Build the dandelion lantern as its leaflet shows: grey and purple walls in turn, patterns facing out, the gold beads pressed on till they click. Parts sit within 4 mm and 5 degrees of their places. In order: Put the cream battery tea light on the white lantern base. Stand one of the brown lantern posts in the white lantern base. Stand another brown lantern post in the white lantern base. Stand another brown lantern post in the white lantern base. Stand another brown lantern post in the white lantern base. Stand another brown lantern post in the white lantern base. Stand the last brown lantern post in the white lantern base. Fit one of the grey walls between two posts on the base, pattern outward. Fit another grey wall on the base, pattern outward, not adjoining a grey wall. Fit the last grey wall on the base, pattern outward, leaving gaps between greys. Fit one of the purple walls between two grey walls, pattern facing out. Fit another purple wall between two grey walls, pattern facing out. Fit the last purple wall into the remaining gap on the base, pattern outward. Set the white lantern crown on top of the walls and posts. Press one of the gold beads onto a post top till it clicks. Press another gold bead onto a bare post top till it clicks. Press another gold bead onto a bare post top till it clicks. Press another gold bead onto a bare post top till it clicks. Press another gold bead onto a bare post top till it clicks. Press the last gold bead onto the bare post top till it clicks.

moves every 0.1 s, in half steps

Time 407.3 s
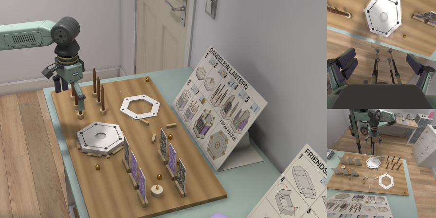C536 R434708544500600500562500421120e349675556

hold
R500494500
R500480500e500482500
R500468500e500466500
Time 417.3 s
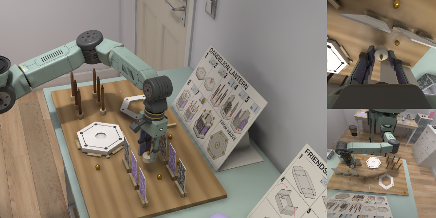C536 R498742524493599493562499422036e444686597

R443490586e438484579
R436494579
R428496574
R423498565
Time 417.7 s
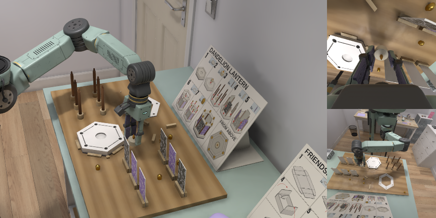C536 R486740539493600493562499422036e429683614

R418500560
R415504554
R409506547
R417512538
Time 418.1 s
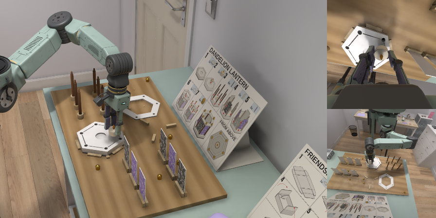C536 R468741552493600494562499422036e412684627

R434520528
R460526515
R481528506
R496520501
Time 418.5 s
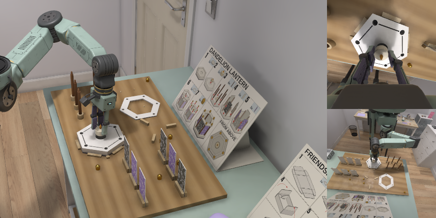C536 R455746557492599494562500422036e403686632

R500510500
hold
hold
hold
R500502498
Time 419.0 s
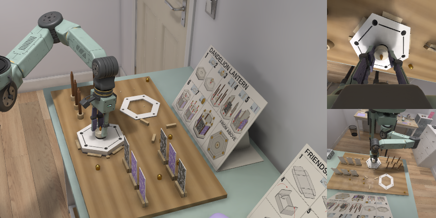C536 R455747557492599494562500422036e404687632

R500504498
R500506498
R500508500
R500510500
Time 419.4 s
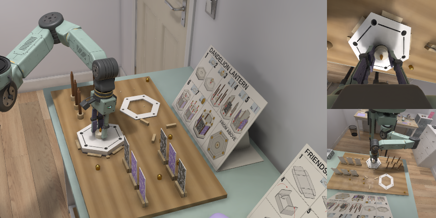C536 R455749557492599494562500422036e404687632

R502510500
hold
hold
hold
R500500500500500500512
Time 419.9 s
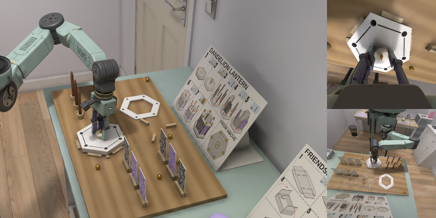C536 R455750557492599494562500422036e404688632

hold
hold
hold
hold
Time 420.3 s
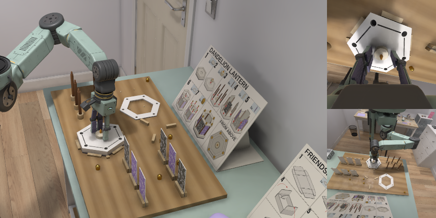C536 R455750557492599494562500422048e404688632

hold
R500484502
R498454502
R493428511
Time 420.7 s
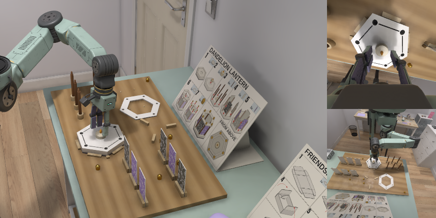C536 R455743558492599494562500422048e404686632

R483414524502500498500
R468414542502500496500e438464508
R459424557502500496500
R451438568504500497500
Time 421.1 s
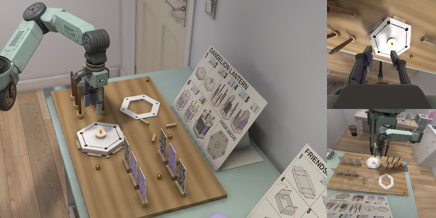C536 R448726568495600496562500422048e391679634

R444450578504500497500
R442464579504500497500
R439474585504500497500e384504508
R446490574504500497500e388494496
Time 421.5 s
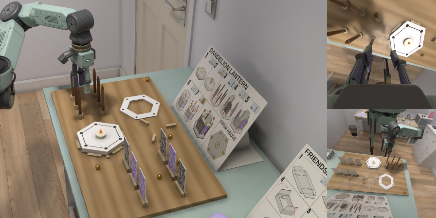C536 R435718585499600498562499422048e368681637

R459508553504500497500e420504494
R478516530
R492510515
hold
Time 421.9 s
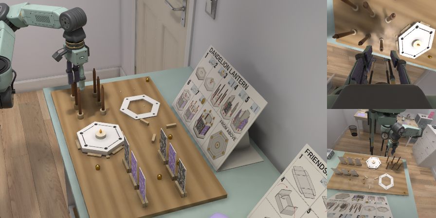C536 R431721591500600499562499422048e357683637

hold
hold
R500522498500500500474
R500544498
